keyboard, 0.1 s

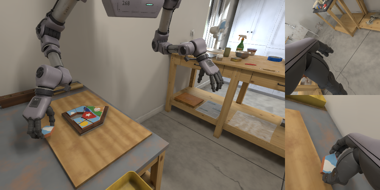R -377 413 475, -1 100 0, -13 0 -99, 54, tips 15 12 124, 24 81 126, 5 82 125, -12 43 56, -28 39 52. L 367 324 769, 17 98 10, -45 -1 90, 96, tips 15 12 123, 26 -105 124, 5 -106 125, -16 -106 122, -40 -102 103. Base. Camera 485, 1 46 89, 100 -3 0

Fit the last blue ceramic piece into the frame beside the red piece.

R> d13 q8 x15
